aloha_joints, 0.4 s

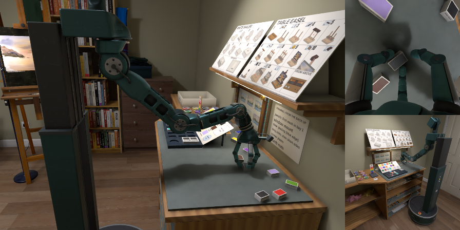R joints -2 41 66 -12 -75 158, 633 -68 856, -11 -42 -90, -95 -22 22, 42, tips 0 -30 153, 25 15 153, -26 15 153. Torso joints 635. Base. Camera 186 -849 1361, 13 94 -32, 99 -13 3
[-0.027, 0.719, 1.152, -0.207, -1.317, 2.756, 0.29, 0.000, -0.030, 0.153, 0.025, 0.015, 0.153, -0.026, 0.015, 0.153, 0.635, 0.000, 0.000, 0.000]

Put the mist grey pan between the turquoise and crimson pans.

[-0.027, 0.717, 1.151, -0.207, -1.313, 2.756, 0.22, 0.000, -0.022, 0.153, 0.025, 0.015, 0.153, -0.019, 0.011, 0.153, 0.635, 0.000, 0.000, 0.000]
